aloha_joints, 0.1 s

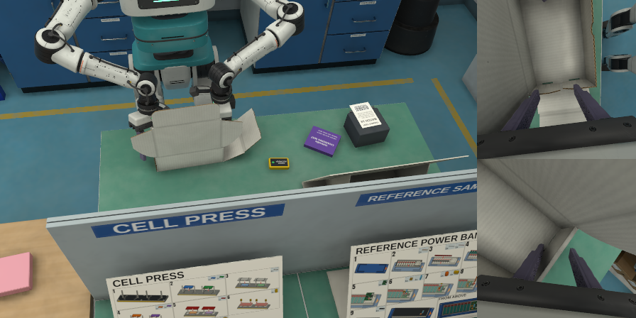R joints 89 28 -111 101 64 -70 50, 504 -128 37, 31 -9 -95, 49 -84 24, 58. L joints 91 28 -102 90 91 -77 -27, 492 116 87, 2 -2 -100, -100 -2 -2, 77. Torso joints 398. Base. Camera 1465 -45 1272, -58 14 -81, 19 98 3
[1.593, 0.492, -1.783, 1.577, 1.580, -1.345, -0.467, 0.60, 1.551, 0.485, -1.940, 1.767, 1.126, -1.228, 0.872, 0.45, 0.398, 0.000, 0.000, 0.000]

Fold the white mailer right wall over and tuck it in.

[1.573, 0.484, -1.795, 1.551, 1.585, -1.344, -0.479, 0.59, 1.604, 0.478, -1.976, 1.838, 1.054, -1.214, 0.899, 0.45, 0.395, 0.000, 0.000, 0.000]
